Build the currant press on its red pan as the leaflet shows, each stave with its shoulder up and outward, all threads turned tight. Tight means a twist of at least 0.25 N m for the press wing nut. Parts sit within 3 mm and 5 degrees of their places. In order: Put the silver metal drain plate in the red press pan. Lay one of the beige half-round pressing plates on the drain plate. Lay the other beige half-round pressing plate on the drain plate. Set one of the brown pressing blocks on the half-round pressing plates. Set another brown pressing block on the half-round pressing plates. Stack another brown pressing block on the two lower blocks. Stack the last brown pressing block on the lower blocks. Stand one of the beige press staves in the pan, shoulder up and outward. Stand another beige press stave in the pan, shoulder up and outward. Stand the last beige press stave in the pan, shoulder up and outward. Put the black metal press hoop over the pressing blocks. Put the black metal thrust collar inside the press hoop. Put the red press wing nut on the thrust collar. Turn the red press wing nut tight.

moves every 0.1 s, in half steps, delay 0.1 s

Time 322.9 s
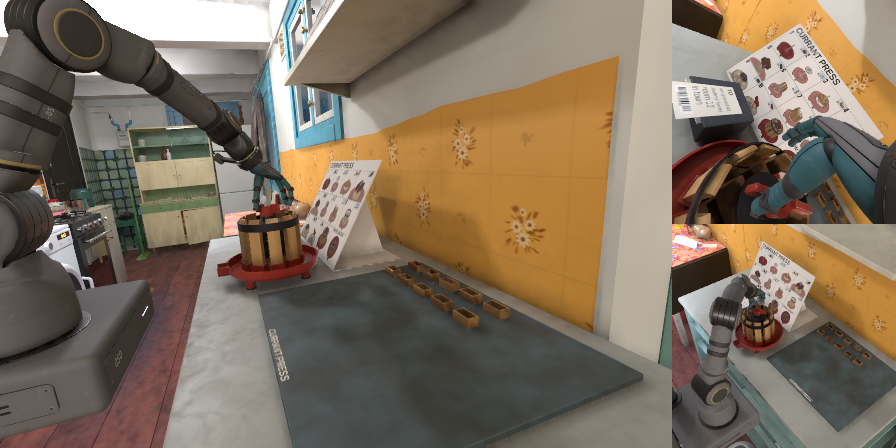C512 R459526457500600500576500565080t511490603i517583605m503584605e414453367

R558500513500506500500t503505501
R560500495500506500500t502506501
R543500491
R524500491t499504501
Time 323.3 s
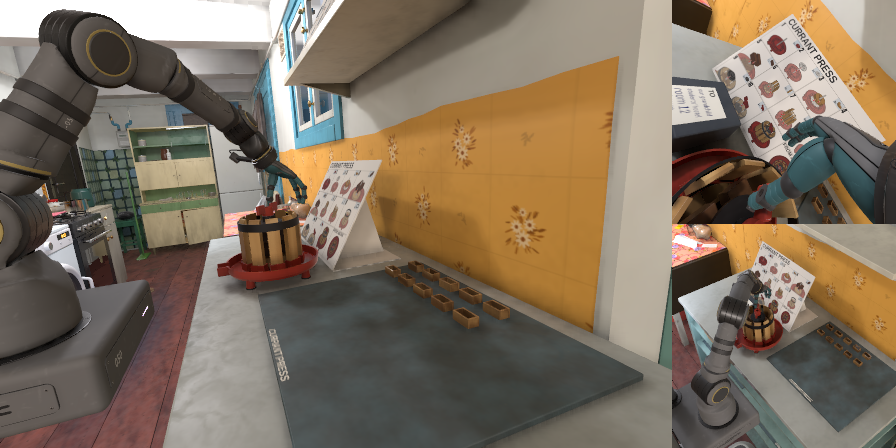C512 R468526460500600500578500563077t516493604i517583605m503584605e420457371

Rt498504501
Rt497503501
Rt496502501
Rt496502500
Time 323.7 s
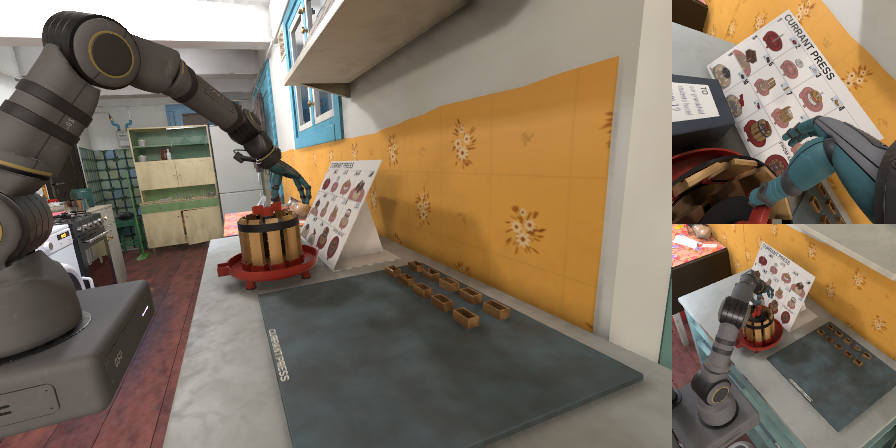C512 R469526459500600500578500562075t516496605i517583605m503584605e421457371

R509500488500502500500t496501500
R520500472500504500500t496501500e504496482
R524500453500506500500
R515500441500506500500t496500499
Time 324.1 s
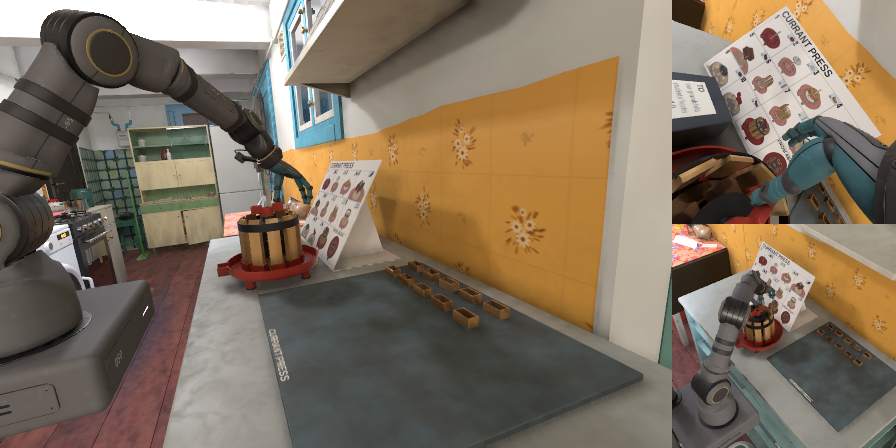C512 R471526457500600500579500561074t514497605i517583605m503584605e421457370

R497500439500506500500t496499499
R480500444500506500500t496498499
R463498456501506502500t497496499
R450498473501506502500
